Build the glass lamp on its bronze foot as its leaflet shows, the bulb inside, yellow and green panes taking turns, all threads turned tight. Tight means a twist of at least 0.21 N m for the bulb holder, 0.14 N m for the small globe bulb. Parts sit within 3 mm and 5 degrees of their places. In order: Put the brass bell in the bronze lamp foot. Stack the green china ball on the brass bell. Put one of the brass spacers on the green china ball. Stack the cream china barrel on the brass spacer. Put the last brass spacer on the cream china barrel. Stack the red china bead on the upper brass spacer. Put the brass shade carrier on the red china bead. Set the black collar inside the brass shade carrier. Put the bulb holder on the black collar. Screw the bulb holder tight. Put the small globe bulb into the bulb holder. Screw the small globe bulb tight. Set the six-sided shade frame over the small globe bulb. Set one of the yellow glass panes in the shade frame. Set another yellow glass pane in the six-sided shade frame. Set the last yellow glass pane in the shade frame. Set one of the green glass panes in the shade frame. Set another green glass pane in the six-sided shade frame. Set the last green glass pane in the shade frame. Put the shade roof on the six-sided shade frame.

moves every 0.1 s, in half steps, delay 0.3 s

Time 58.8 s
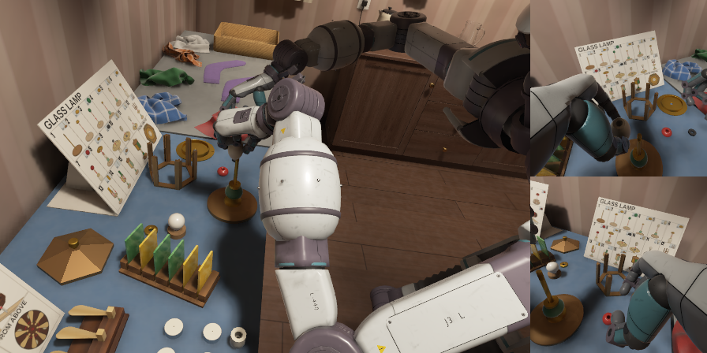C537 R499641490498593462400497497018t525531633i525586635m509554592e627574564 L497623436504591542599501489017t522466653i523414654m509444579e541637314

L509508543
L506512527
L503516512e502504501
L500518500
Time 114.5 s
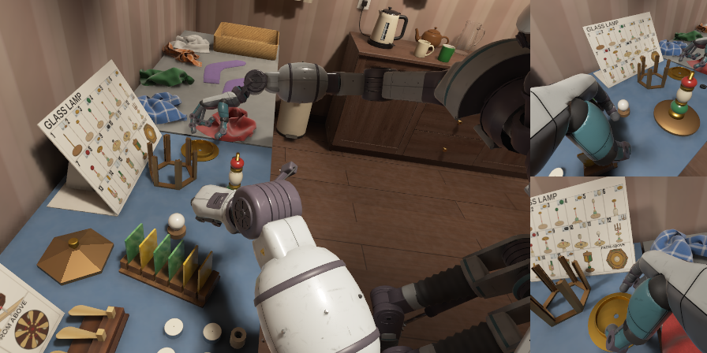C537 R468670520484574435403501524045t521514650i521604653m509554593e615618552 L495641389515591540592501461027t522475653i522409655m509445592e568632264

Rt498489500
Ri500505500
Rt498497500
hold
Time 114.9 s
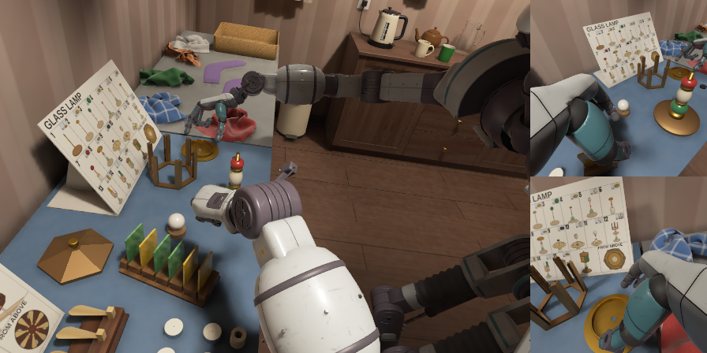C537 R466671520484574435403501525066t524500653i521618655m509554593e614619551 L495641389515591540592501461027t522475653i522409655m509445592e568632264

hold
R497514488
R496528478
R495538475
R495536483
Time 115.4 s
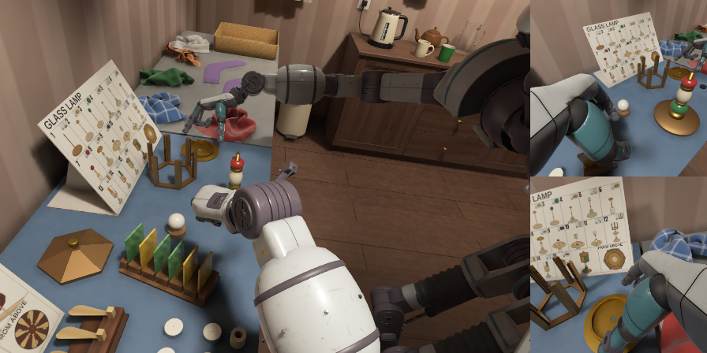C537 R466671521484574435403501525076t522492653i521624655m509554593e614619551 L495641389515590540592501461027t522475653i522409655m509445592e568632264

R497532490
R501526496
R500514500
hold
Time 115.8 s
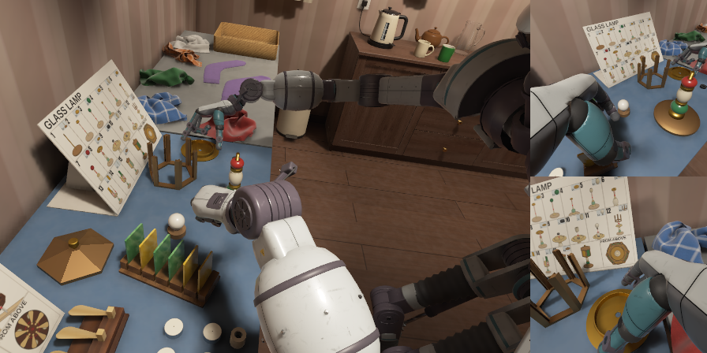C537 R465678516484574435403501525076t522492653i521623655m509554593e612623549 L495641389515591540592501461027t522475653i522409655m509445592e568632264

hold
hold
R499502498t500503500i500497500
R499502496t500504500i500495500
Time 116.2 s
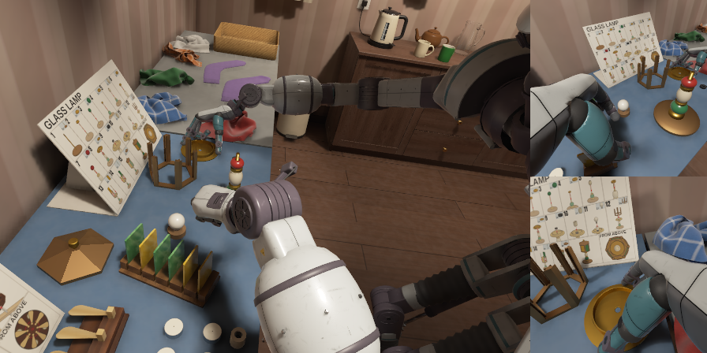C537 R465681516484574435403501525076t522492653i521623655m509554593e612625547 L495641389515590540592501461027t522475653i522409655m509445592e568632264

Rt500504500
Rt500504500i500496500
Rt500504500i500495500
Rt499504500i500499500
Rt499501500
Rt499510501i500488502m500500498
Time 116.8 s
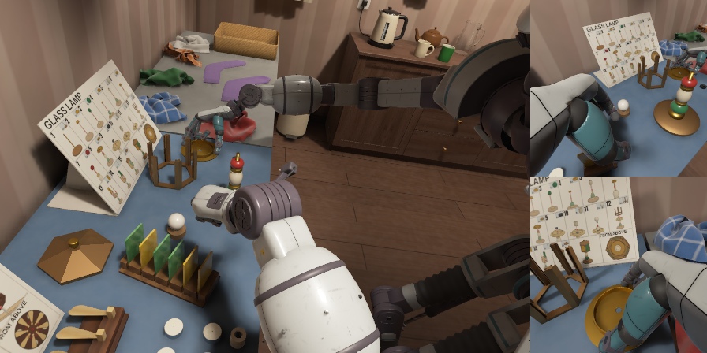C537 R465681516484574435403501525068t522498654i522619654m509554593e612625547 L495641389515590540592501461027t522475653i522409655m509445592e568632264

Rt500522502i501476502m500499496
Rt501532500i502466500
Rm500500496
R500498500m500500496
R500494500m500500496
R500480500m500500496
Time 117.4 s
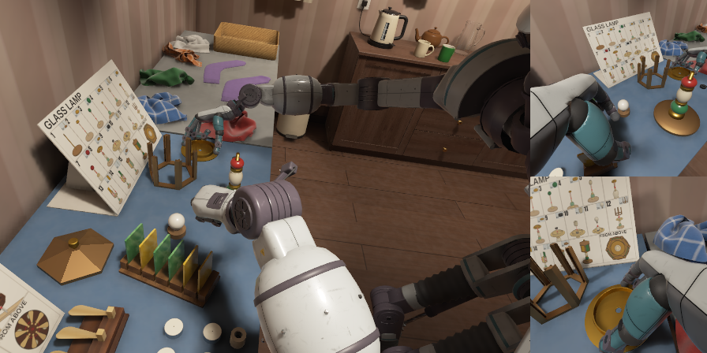C537 R465681516484574435403501525067t522498654i522618655m509554589e612625547 L495641389515590540592501461027t522475653i522409655m509445592e568632264

R500462500
R500458500m500500496e505472515
R501472502e503480510
Rm500501497
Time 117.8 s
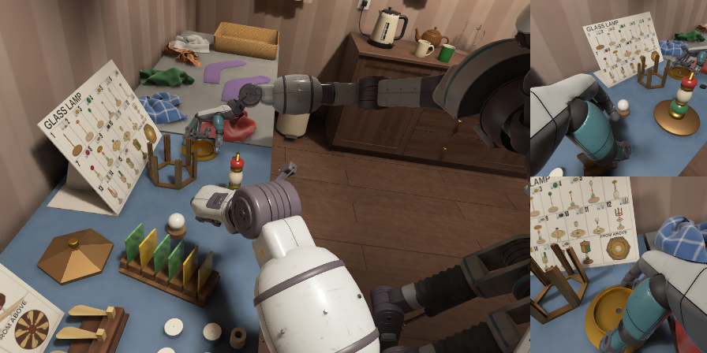C537 R465680515484574435403501525068t521498654i521618655m509554584e612625548 L495641389515591540592501461027t522475653i522409655m509445592e568632264

R500496500500500500500
hold
Rm500501499
hold
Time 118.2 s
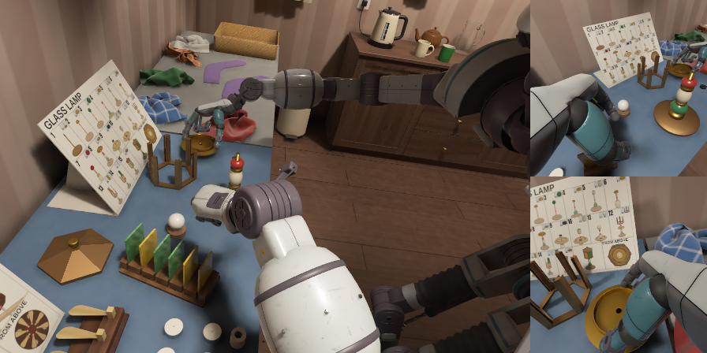C537 R465675516484574435403501525068t521498654i521618655m509555580e612621549 L495641389515590540592501461027t522475653i522409655m509445592e568632264

hold
R501482502
R500468500500498500500
R500452500500496500500
R500448500500494500500
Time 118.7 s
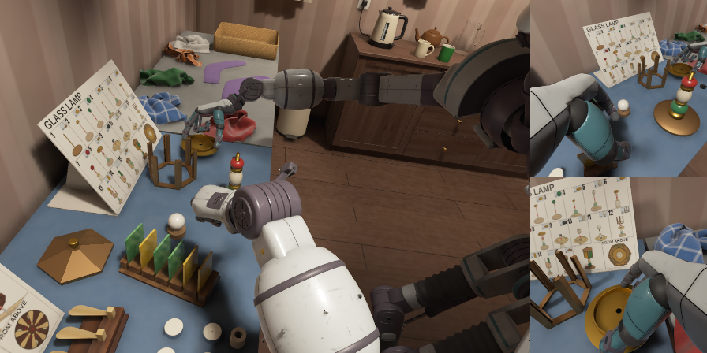C537 R465675516484574435403501525069t521498654i521618655m509556579e612621549 L495641389515590540592501461027t522475653i522409655m509445592e568632264

R501436502500494500500
R500430500500492500500
R502426499500492500500
R501424498500492500500
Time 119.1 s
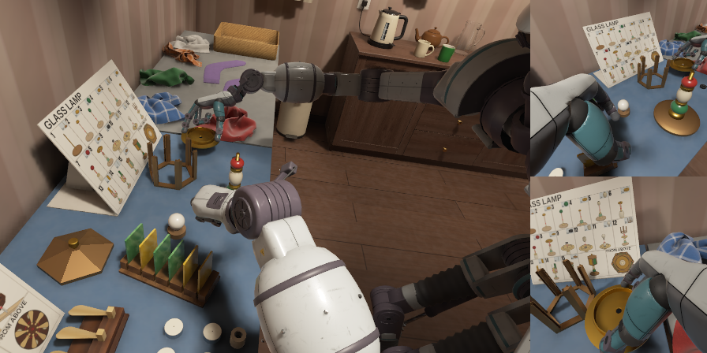C537 R465666516485574435403501523069t521498654i521618655m509556579e612618551 L495641389515590540592501461027t522475653i522409655m509445592e568632264

R505426494500492500500
R506426492500490500500t503533500e495472510
R509428487500490500500e497472509
R513430481498490501500e498474509
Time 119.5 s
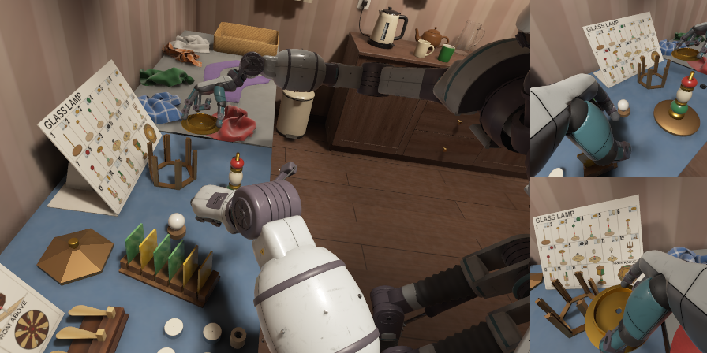C537 R465652515489575434402501518069t521498653i521618655m509556579e611614552 L495641389515590540592501461027t522475653i522409655m509445592e568632264

R521438473498490501500
R527448465500490500500
R531456457500490500500
R534464452499490498500
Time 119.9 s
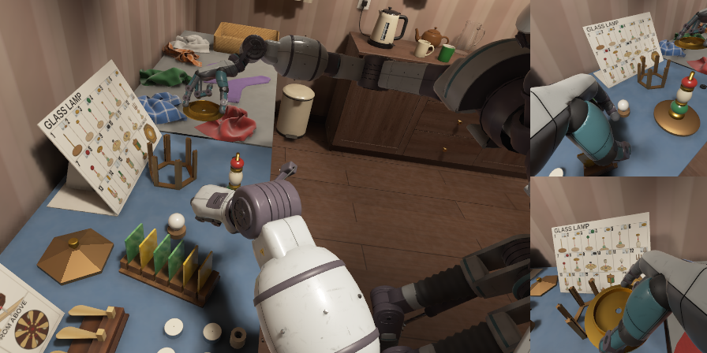C537 R467638512493574434401500511069t522498654i521618655m509556579e611609554 L495641389515590540592501461027t522475653i522409655m509445592e568632264

R538476447499490498500
R540488444500492500500
R542496444498492501500
R542496444498492501500
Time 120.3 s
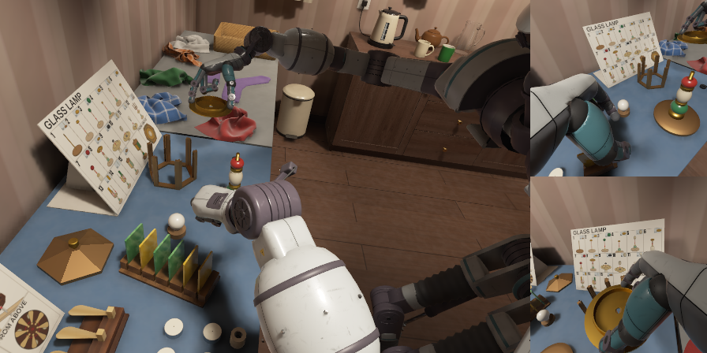C537 R474630503498575434400501505069t522498654i521618655m509556579e613605556 L495641389515590540592501461027t522475653i522409655m509445592e568632264

R543496441498492499500
R541496442500492500500
R542498444500492500500
R540498446499492498500e512486507
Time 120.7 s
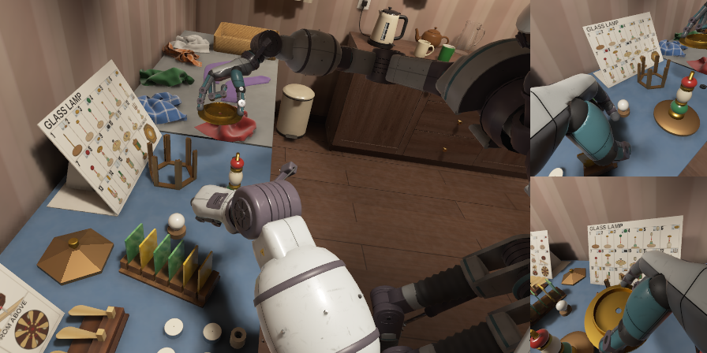C537 R483630492501575433400500499069t522498654i521618655m509556579e618603558 L495641389515590540592501461027t522475653i522409655m509445592e568632264

R536496452498492499500
R530496460498494501500
R526498467500496500500
R519498473500496500500
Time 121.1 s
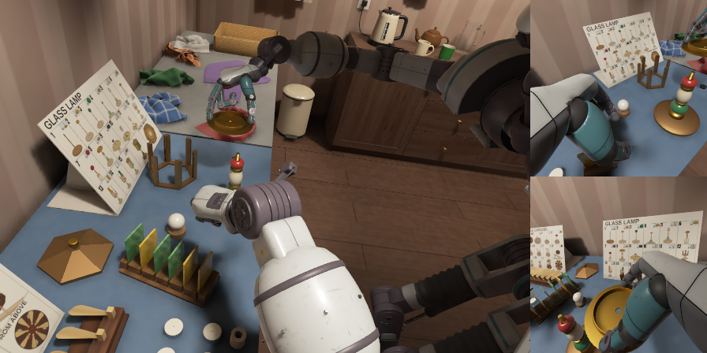C537 R491630480505575434400501494069t522498654i521618655m509556579e621601559 L495641389515590540592501461027t522475653i522409655m509445592e568632264

R512498484
hold
hold
hold
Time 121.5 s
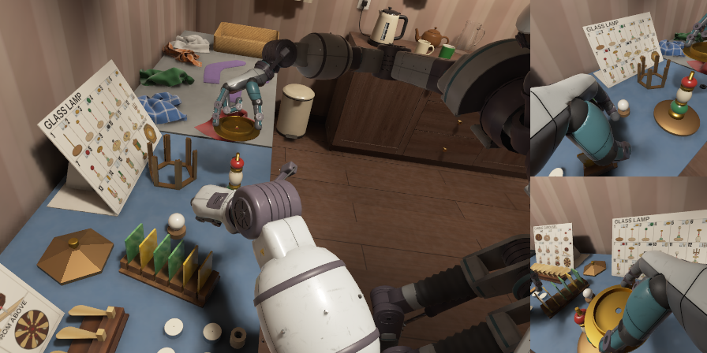C537 R496630474506575434400500491069t522498654i521618655m509556579e622599560 L495641389515590540592501461027t522475653i522409655m509445592e568632264

R503498480
R504498457
R505498438
R506498436
R507498431
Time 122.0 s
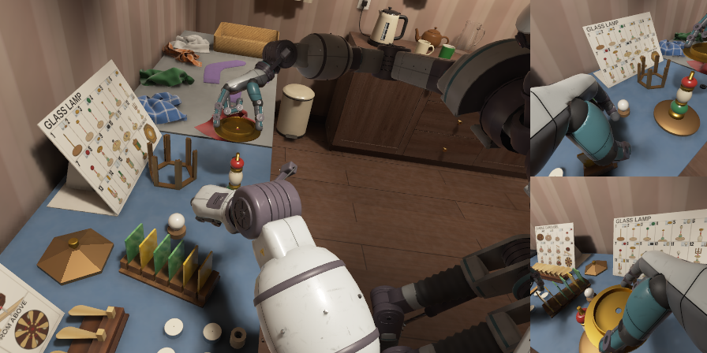C537 R496630473506574433400501491069t522498654i521618655m509556579e622600560 L495641389515591540592501461027t522475653i522409655m509445592e568632264

R507500433
R506502438
R505502446
R504508465
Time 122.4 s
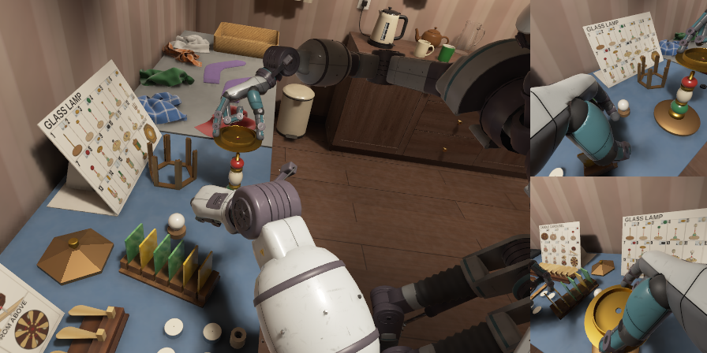C537 R497630460507574434400501491069t522498654i521618655m509556579e617604557 L495641389515591540592501461027t522475653i522409655m509445592e568632264

R502514485
R501518498e500500500
R501516502
R501508502
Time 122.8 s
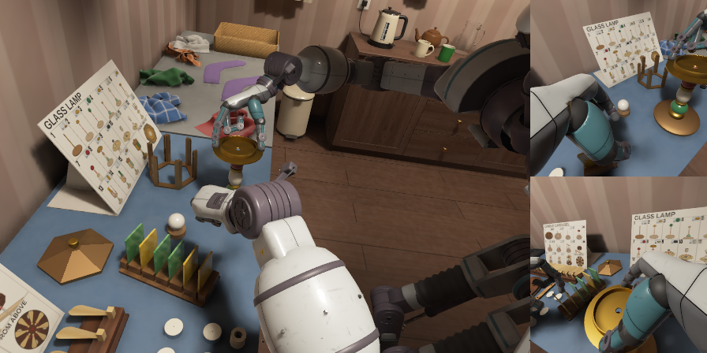C537 R498631449506574434400500491069t522498654i521618655m509556579e613609555 L495641389515591540592501461027t522475653i522409655m509445592e568632264

hold
hold
hold
R500504500
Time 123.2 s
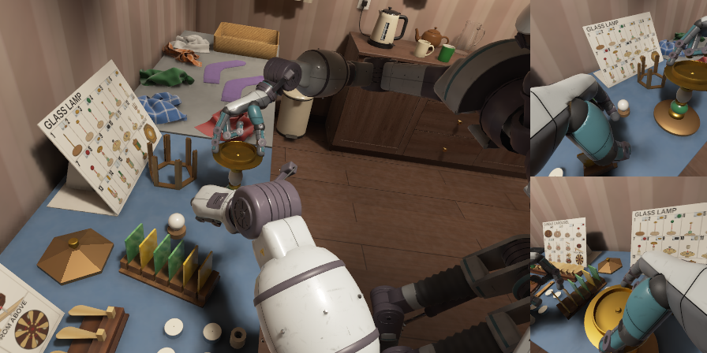C537 R498635449506574433400500491069t522498654i521618655m509556579e613610555 L495641389515591540592501461027t522475653i522409655m509445592e568632264

R500512500
R500514500
R501512502
hold
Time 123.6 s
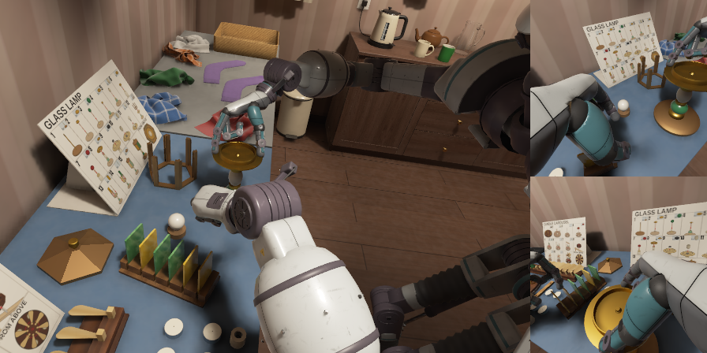C537 R498635448506574433400500491069t522498654i521618655m509556579e613610555 L495641389515590540592501461027t522475653i522409655m509445592e568632264

hold
hold
R502500499t501525501i501476501
Rt500508501i500492501
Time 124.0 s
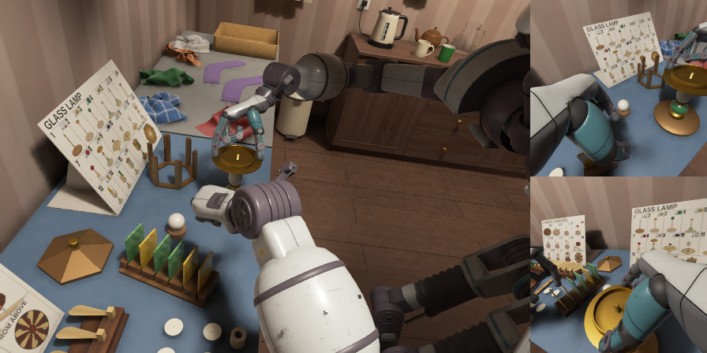C537 R498638449506574433400500491069t522498654i521618655m509556579e614611554 L495641389515590540592501461027t522475653i522409655m509445592e568632264

Rt500499500i500501500
R500498500
Rt500498500i500501500
Rt500497500i500503500m500499502
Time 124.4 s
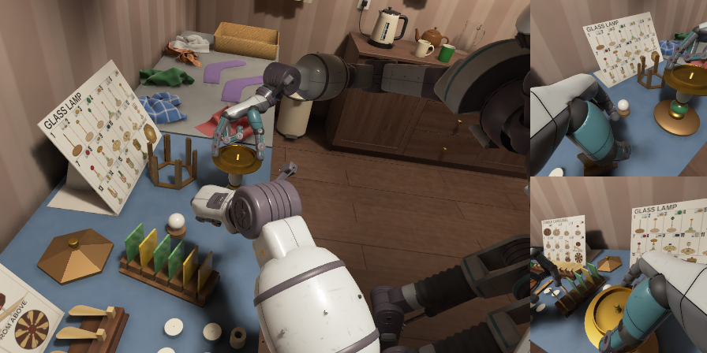C537 R498638449506574433400500491069t522498654i521618655m509556579e614611554 L495641389515590540592501461027t522475653i522409655m509445592e568632264

Rt500494500i501506500m500499507
Rt500494499i501506499m500498509
Rm500499509
Ri500501500m500500506
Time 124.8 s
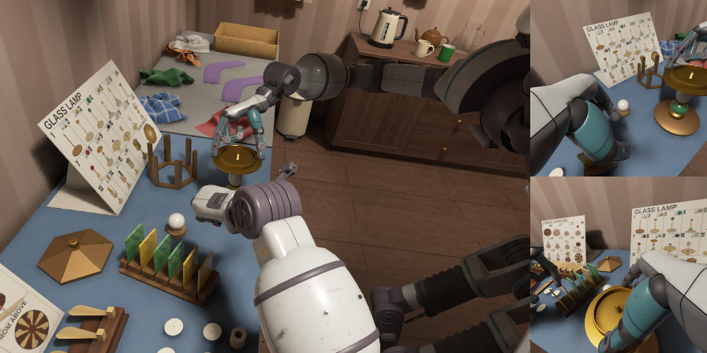C537 R498638449506574433400500491073t522495654i521621655m509555580e614611554 L495641389515590540592501461027t522475653i522409655m509445592e568632264

Rm500501504
hold
hold
R500480500t499506501i499497500m500500501
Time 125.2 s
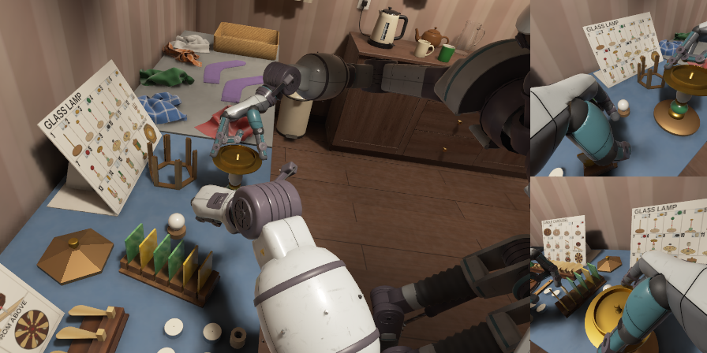C537 R498638449506574433400500491078t522490653i522622655m509554591e614611554 L495641389515590540592501461027t522475653i522409655m509445592e568632264

R501460502t499510501i499493500
R500440513502500499500t500512501i500491500
R499438532504498501500t500511500i500493499
R498448563507498502500t500510499i500493499
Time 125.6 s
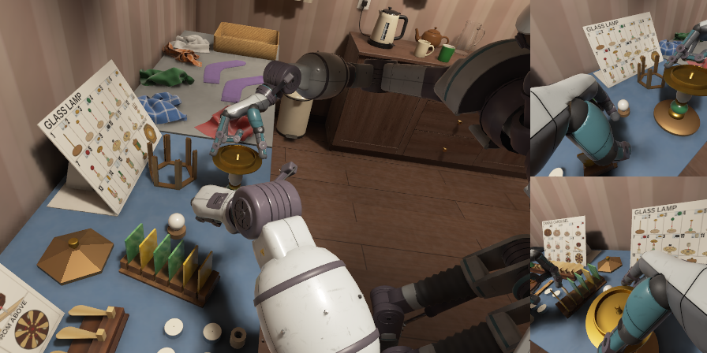C537 R498635449506574433400500491074t521493653i521620656m509554593e613610554 L495641389515591540592501461027t522475653i522409655m509445592e568632264

R496466591507498502500t500509499i500492499
R496482606507498502500t500508496i500490495
R495492610509498503500t501509490i501490490e542448521
R496506607509498503500t502511483i502491486
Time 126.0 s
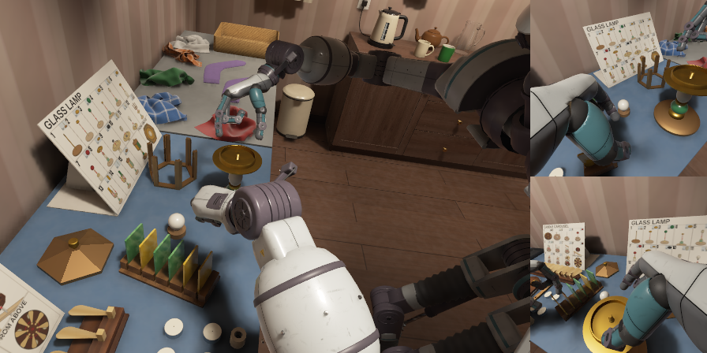C537 R498625457506577436400500490054t522508653i521610655m509554593e614604557 L495641389515590540592501461027t522475653i522409655m509445592e568632264

R496518606509498503500t502508486i503492486
R496540597509498503500t501506490i502491491
R495558589511498503500t500507496i501496496
R497576576511498503500t500504498i500497499
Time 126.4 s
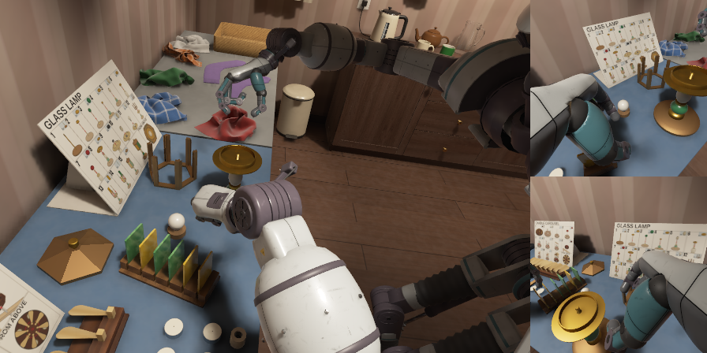C537 R497624479505580441401498489033t523522640i523595641m509554593e623594561 L495641389515590540592501461027t522475653i522409655m509445592e568632264

R498586563511498503500t500501500i500496500
R499596552511500503500
R498600542509500503500t500502500i500498500
R499604538509498503500t500502499i500499499e501522496
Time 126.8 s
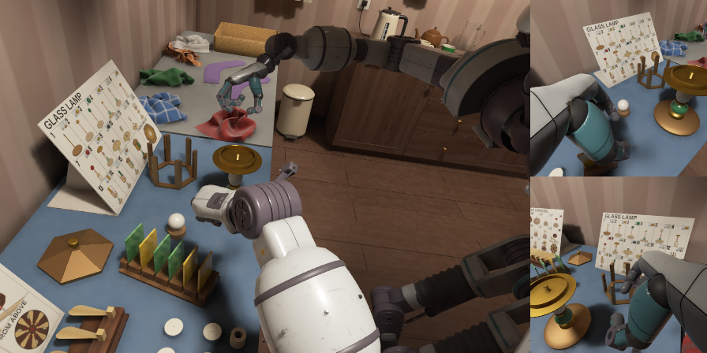C537 R496637497504584447401497487023t524528633i525589635m509554593e628592562 L495641389515590540592501461027t522475653i522409655m509445592e568632264

R498604536509498503500t501505499i501496499m500500497
R498602536509500503500t500502500i500500501m500499500
R500598534509500503500t500501500i500499500m500499500
R500578527507498504500i500502500m500500502
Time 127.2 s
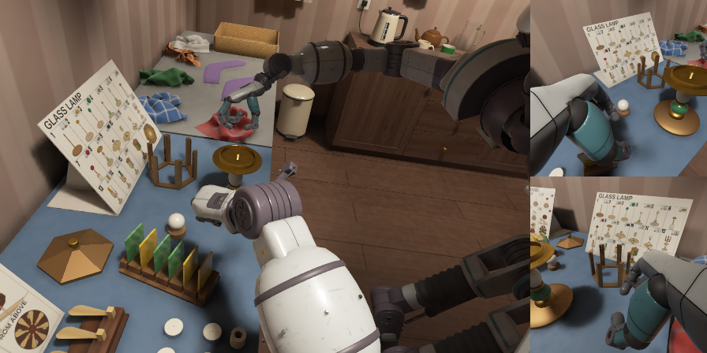C537 R496657506503588452401495485020t524529633i525585635m509554593e630596562 L495641389515591540592501461027t522475653i522409655m509445592e568632264

R499554519507498502500
R501526510
R501508502
hold
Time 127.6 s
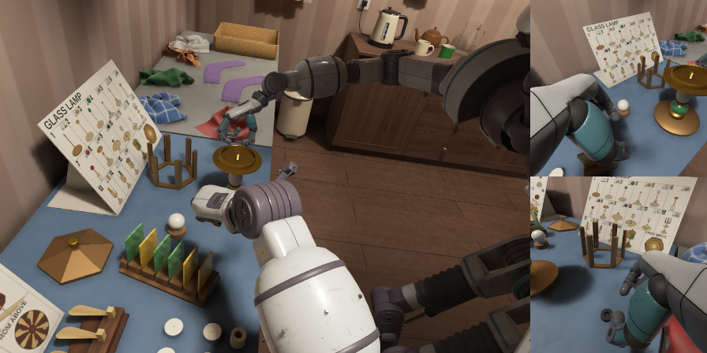C537 R496675512502590456402494484018t524531633i526585635m509554593e629603560 L495641389515591540592501461027t522475653i522409655m509445592e568632264

hold
hold
R501510489
R503522476
R506534465
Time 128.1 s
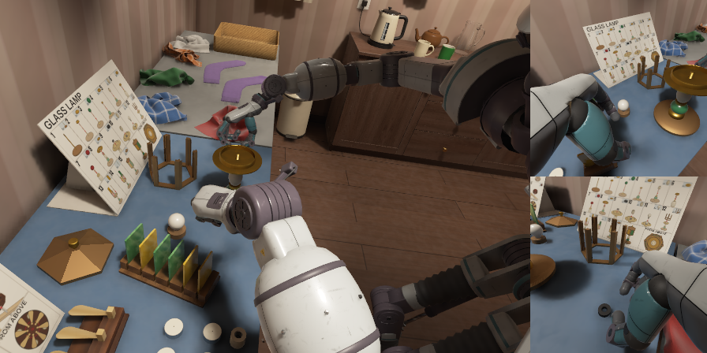C537 R496677513502591458402494484018t524531633i526585635m509554593e629604559 L495641389515590540592501461027t522475653i522409655m509445592e568632264

R506536465
R505534475
R502528487
R501516496
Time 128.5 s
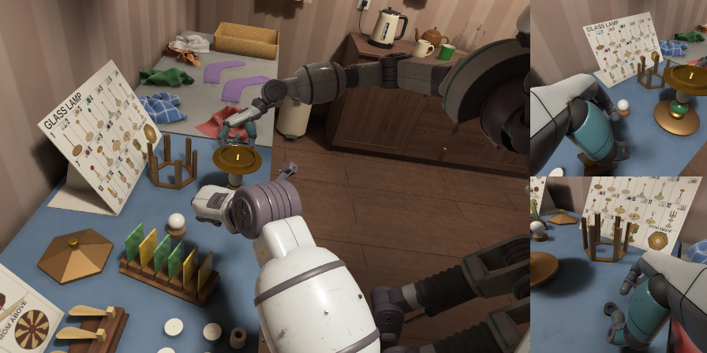C537 R496680509502591458402494484018t524531633i526585635m509554593e629606559 L495641389515591540592501461027t522475653i522409655m509445592e568632264

hold
Rt500499501
hold
hold
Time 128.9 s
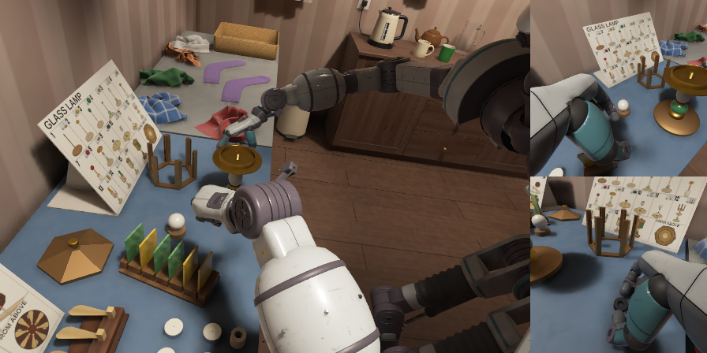C537 R497686505502591458402494484018t524531632i526585635m509554593e628609558 L495641389515591540592501461027t522475653i522409655m509445592e568632264

Rt500502501i500497500
Rt499504501i500495500
hold
Ri500495500
Rt499502500i500496500
Ri501495500
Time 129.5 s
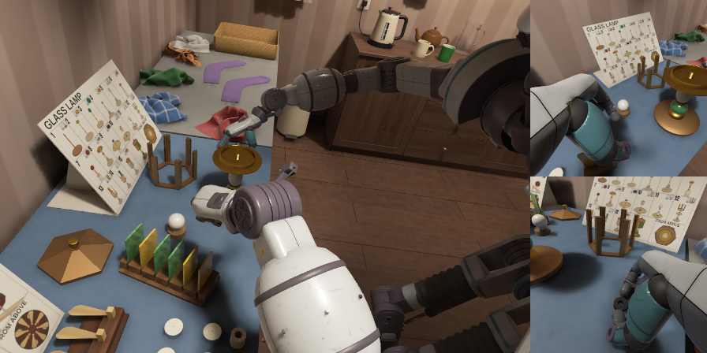C537 R497686505502591458402494484015t525533633i526583635m509554593e628609558 L496641389515590540592501461027t522475653i522409655m509445592e568632264

Rt500503500i501495500
Rt500501500i500499499m500500499
Rt500502499i500498498m500500498
Rt500504499i501497499m500500497
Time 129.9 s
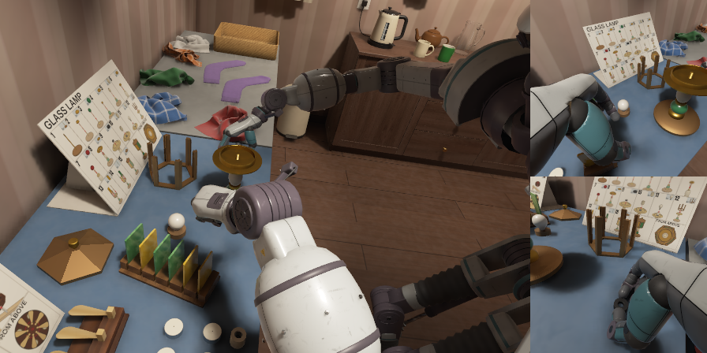C537 R497686505502591458402494484010t525535633i526578635m509554593e628609558 L496641389515590540592501461027t522475653i522409655m509445592e568632264

Ri501496499m500500497
Rm500500497
Ri500496499
hold
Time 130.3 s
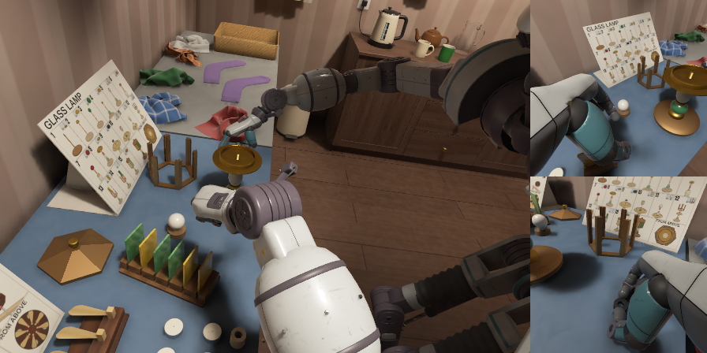C537 R497686505502591458402494484009t525536632i527577635m509554591e628609558 L495641389515590540592501461027t522475653i522409655m509445592e568632264

hold
R500496500
R500486500
R499470498m500500499
R498458494i501496498m500500498
R499448490t500506499i501494498m500500496e501468510
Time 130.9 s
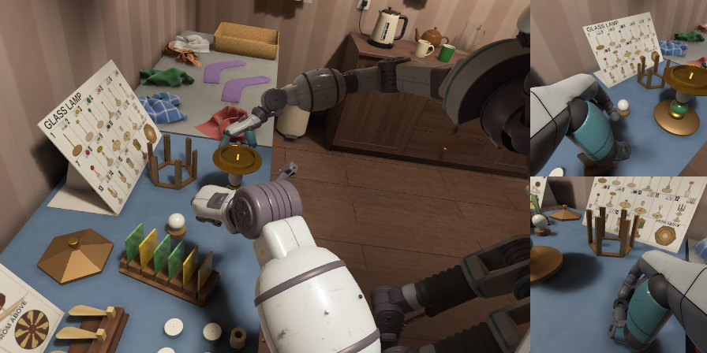C537 R497685505502591458402494484009t525536633i526577635m509554588e628609558 L495641389515590540592501461027t522475653i522409655m509445592e568632264

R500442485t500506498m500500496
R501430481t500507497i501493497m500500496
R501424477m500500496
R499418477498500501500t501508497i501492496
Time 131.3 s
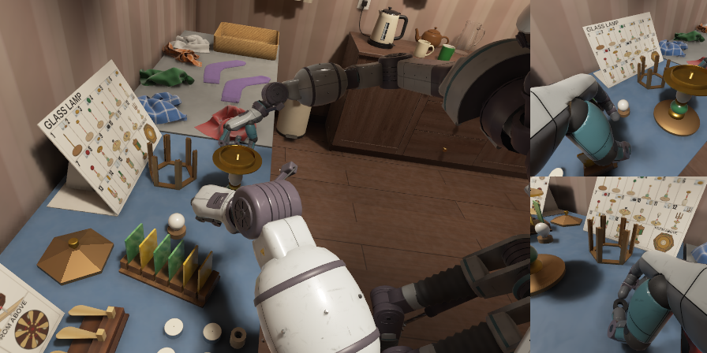C537 R497678504502591458402494484009t524536633i527576636m509554586e629605559 L495641389515590540592501461027t522475653i522409655m509445592e568632264

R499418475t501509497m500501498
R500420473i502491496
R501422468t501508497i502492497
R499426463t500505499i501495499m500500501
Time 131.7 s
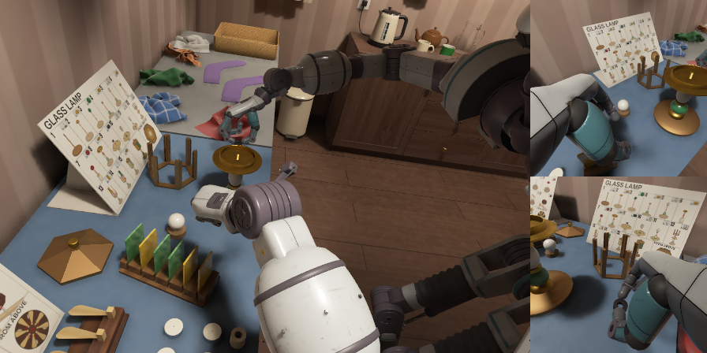C537 R497663500501591458401494484009t524536633i526576636m509554581e629598561 L495641389515590540592501461027t522475653i522409655m509445592e568632264

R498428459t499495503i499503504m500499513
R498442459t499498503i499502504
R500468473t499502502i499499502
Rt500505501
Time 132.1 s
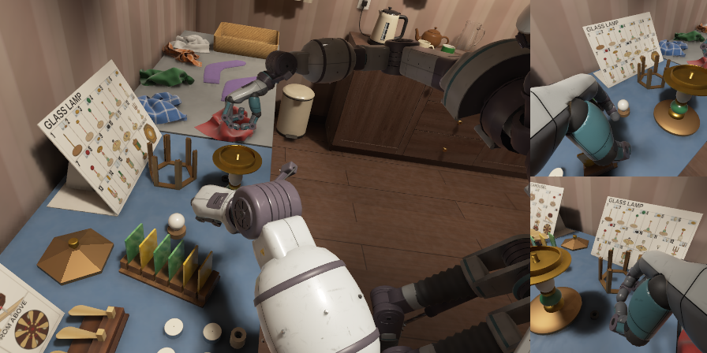C537 R497647494501590457401494484000t525546630i529566632m509555580e629594562 L495641389515590540592501461027t522475653i522409655m509445592e568632264

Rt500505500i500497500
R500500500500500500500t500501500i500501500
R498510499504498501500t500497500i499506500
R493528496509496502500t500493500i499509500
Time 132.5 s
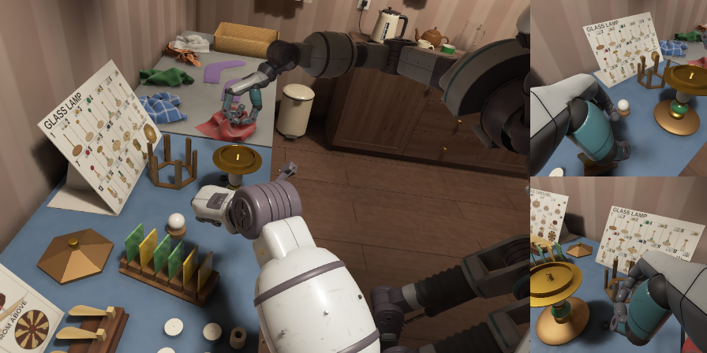C537 R497640488501591458401494484000t524547633i528566635m509554593e627594562 L495641389515590540592501461027t522475653i522409655m509445592e568632264

R484556494518492503500t500490500i499511500
R477578492526490505500t500489500i499511500
R472592491531488505500t500489501i499511500
R472594490531486507500t500491501i499508500
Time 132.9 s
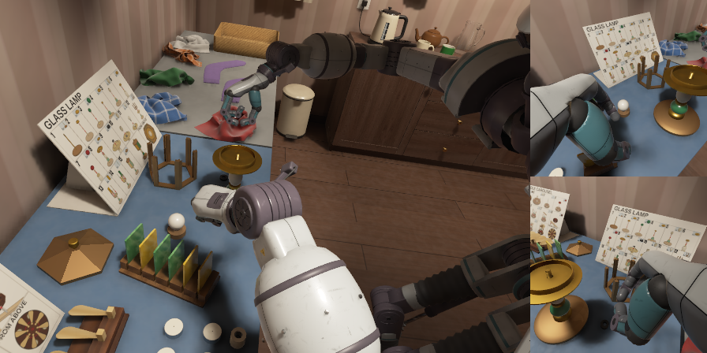C537 R496642488501592460402494483000t524545633i527572635m509554593e626596561 L496641389515591540592501461027t522475653i522409655m509445592e568632264

R474594489532486509500t500495500
R474592491532486509500
R477578492528490509500
R484558494521492506500
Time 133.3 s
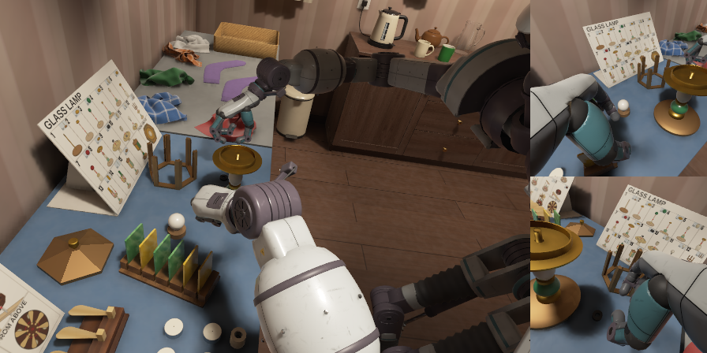C537 R491659487501598478404495473018t524531634i526585635m509554593e618607557 L495641389515591540592501461027t522475653i522409655m509445592e568632264

R491534498514496504500
R498514499
hold
hold
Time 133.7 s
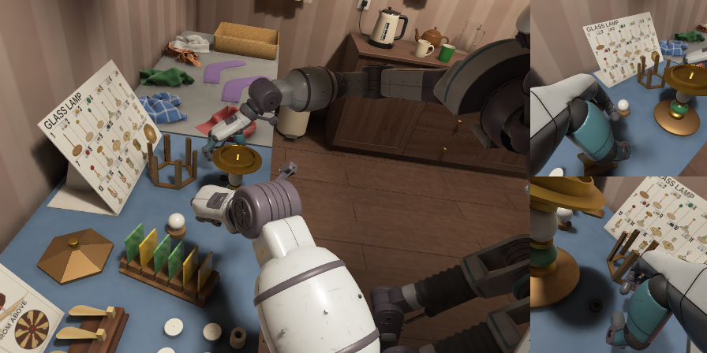C537 R486675487497600496407495465020t524530633i525587635m509554593e613616552 L495641389515591540592501461027t522475653i522409655m509445592e568632264

hold
R504512486
R511524474e496508495
R513534465
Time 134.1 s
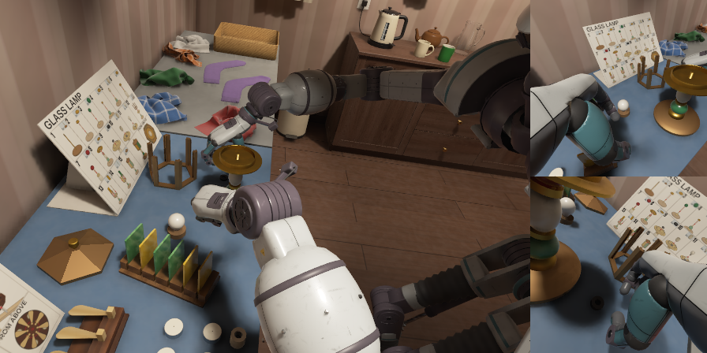C537 R486677487496600499407495464020t524530633i525587635m509554593e612617551 L495641389515591540592501461027t522475653i522409655m509445592e568632264

R510534470
R508534477
R505526490
R503516497
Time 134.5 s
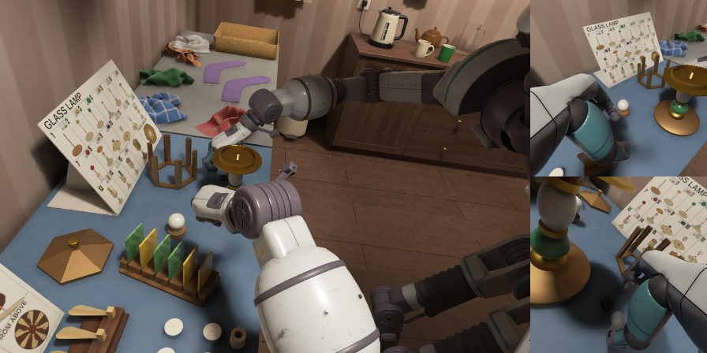C537 R488682482496600499407496464020t524530633i525587635m509554593e612618551 L495641389515591540592501461027t522475653i522409655m509445592e568632264

hold
R500504500
hold
hold
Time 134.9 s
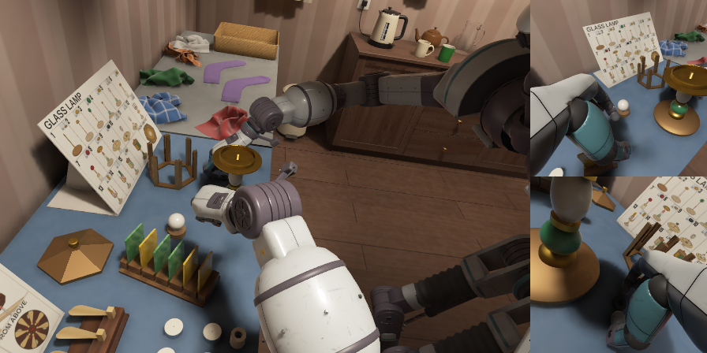C537 R489686480496600499407495464020t524530633i525587635m509554593e612621549 L495641389515591540592501461027t522475653i522409655m509445592e568632264

Rt500503500i500496500
Rt500505500i500495500
Ri500495500
Ri501495500
Ri501495500
Rt500502501i500495500
